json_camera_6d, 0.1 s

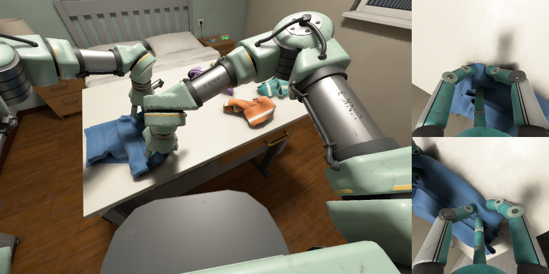R -159 38 512, -33 38 86, 37 89 -25, 21, tips 0 -15 147, 22 8 148, -16 6 148. L -250 -90 630, -25 53 81, 97 20 17, 22, tips 0 20 147, 14 -7 148, -17 -13 146. Base. Head -8 48. Camera 1260, 0 -67 -74
{"right": {"position": [-0.159, 0.038, 0.512], "rotation": [0.868, -0.241, 0.434, 0.374, 0.893, -0.252], "gripper": 0.021, "thumb": [0.000, -0.015, 0.147], "index": [0.022, 0.008, 0.148], "middle": [-0.016, 0.006, 0.148]}, "left": {"position": [-0.250, -0.090, 0.630], "rotation": [0.071, -0.823, 0.563, 0.966, 0.197, 0.165], "gripper": 0.022, "thumb": [0.000, 0.020, 0.147], "index": [0.014, -0.007, 0.148], "middle": [-0.017, -0.013, 0.146]}, "base": [0.000, 0.000, 0.000], "head": [-0.141, 0.836]}

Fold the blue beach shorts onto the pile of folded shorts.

{"right": {"position": [-0.160, 0.044, 0.514], "rotation": [0.870, -0.242, 0.431, 0.375, 0.891, -0.257], "gripper": 0.004, "thumb": [0.000, -0.008, 0.146], "index": [0.017, 0.009, 0.147], "middle": [-0.012, 0.007, 0.147]}, "left": {"position": [-0.252, -0.086, 0.631], "rotation": [0.071, -0.822, 0.565, 0.967, 0.196, 0.163], "gripper": 0.007, "thumb": [0.000, 0.018, 0.146], "index": [0.007, -0.003, 0.147], "middle": [-0.018, -0.010, 0.146]}, "base": [0.000, 0.000, 0.001], "head": [-0.142, 0.836]}
